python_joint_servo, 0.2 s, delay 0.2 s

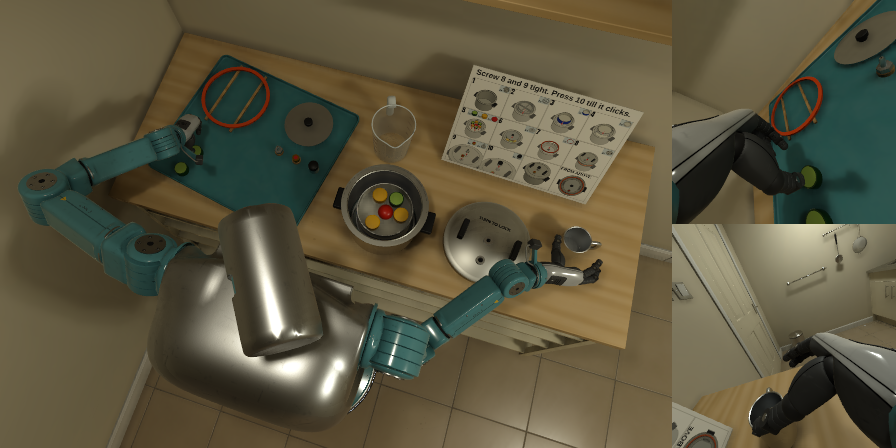R joints 4 4 37 105 -27 -45 104, 422 -603 156, 84 -29 -45, -33 -94 0, 92, tips 15 -7 124, 21 101 125, 4 100 125. L joints 56 80 -82 109 33 -46 60, 437 447 106, -1 14 -99, -99 -11 -1, 27, tips 15 -18 124, 15 -75 126, 6 -44 74. Torso joints 418. Base. Camera -42 -202 1395, 27 14 -95, 32 -95 -5
right.servo_j([0.071, 0.077, 0.653, 1.835, -0.478, -0.792, 1.817])
right.gripper.move(0.092)
right.move_thumb(0.015, -0.007, 0.124)
right.move_index(0.021, 0.101, 0.125)
right.move_middle(0.004, 0.100, 0.125)
left.servo_j([0.974, 1.396, -1.423, 1.901, 0.584, -0.797, 1.039])
left.gripper.move(0.027)
left.move_thumb(0.015, -0.018, 0.124)
left.move_index(0.015, -0.075, 0.126)
left.move_middle(0.006, -0.044, 0.074)
torso.move(0.418)
base.move(0.000, 0.000, 0.000)

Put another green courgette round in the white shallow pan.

right.gripper.move(0.093)
right.move_thumb(0.015, -0.008, 0.124)
left.servo_j([0.946, 1.388, -1.419, 1.820, 0.573, -0.788, 1.100])
